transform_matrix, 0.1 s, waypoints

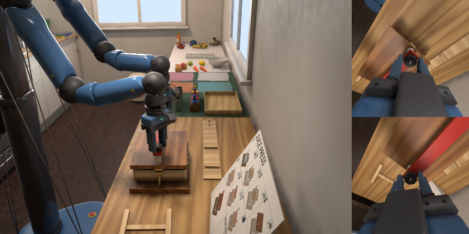R 550 -370 192, 0 0 -100, 64 77 0, 41. L 552 -126 192, 0 0 -100, 85 53 0, 41. Base. Camera 654 -1320 709, -4 92 -40, 100 3 -3
right matrix: -0.766 0.643 0.001 0.550 0.643 0.766 0.002 -0.370 0.001 0.003 -1.000 0.192; gripper: 0.041
left matrix: -0.533 0.846 0.003 0.552 0.846 0.533 0.002 -0.126 0.000 0.003 -1.000 0.192; gripper: 0.041
base: 0.000 0.000 0.000

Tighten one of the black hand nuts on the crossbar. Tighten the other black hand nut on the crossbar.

right matrix: -0.761 0.648 0.003 0.550 0.648 0.761 0.004 -0.369 0.001 0.005 -1.000 0.192; gripper: 0.001
left matrix: -0.527 0.850 0.003 0.553 0.850 0.527 0.003 -0.126 0.001 0.004 -1.000 0.192; gripper: 0.001
